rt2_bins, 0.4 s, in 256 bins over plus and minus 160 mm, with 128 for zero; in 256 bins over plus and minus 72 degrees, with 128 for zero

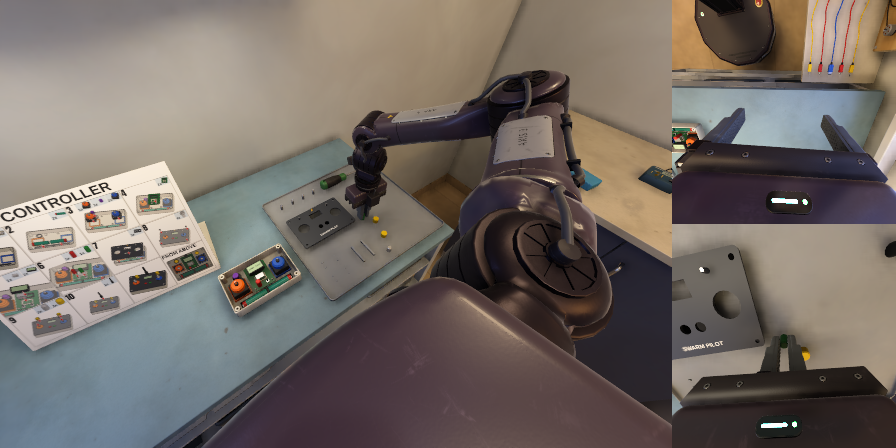R 416 -494 29, 0 0 -100, -26 -97 0, 11. L 337 278 232, 0 0 -100, 24 97 0, 110. Base. Head -46 52. Camera 107 -55 650, 43 -45 -78, -72 -70 0

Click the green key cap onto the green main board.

0 128 131 164 128 128 129 255 128 128 128 128 128 128 0 128 128 128 128 128
